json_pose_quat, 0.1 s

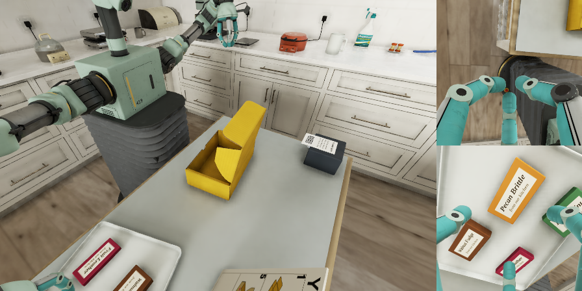R 449 -650 104, 3 2 -100, -100 1 -3, 99, tips 0 -58 146, 50 29 146, -50 29 147. L 344 326 334, 18 -19 -97, 47 -85 25, 14, tips 0 17 146, 12 -7 146, -12 -7 146. Base. Camera 726 -570 555, -34 69 -64, 90 44 -1
{"right": {"position": [0.449, -0.650, 0.104], "rotation": [0.016, -0.702, 0.712, -0.002], "gripper": 0.099, "thumb": [0.000, -0.058, 0.146], "index": [0.050, 0.029, 0.146], "middle": [-0.050, 0.029, 0.147]}, "left": {"position": [0.344, 0.326, 0.334], "rotation": [0.114, 0.958, 0.254, 0.064], "gripper": 0.014, "thumb": [0.000, 0.017, 0.146], "index": [0.012, -0.007, 0.146], "middle": [-0.012, -0.007, 0.146]}, "base": [0.000, 0.000, 0.000]}

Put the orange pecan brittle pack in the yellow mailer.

{"right": {"position": [0.447, -0.680, 0.089], "rotation": [0.002, -0.696, 0.718, -0.001], "index": [0.050, 0.028, 0.146], "middle": [-0.049, 0.029, 0.147]}, "left": {"position": [0.343, 0.326, 0.334], "gripper": 0.002, "thumb": [0.000, 0.014, 0.146], "index": [0.011, -0.007, 0.146], "middle": [-0.011, -0.007, 0.146]}}
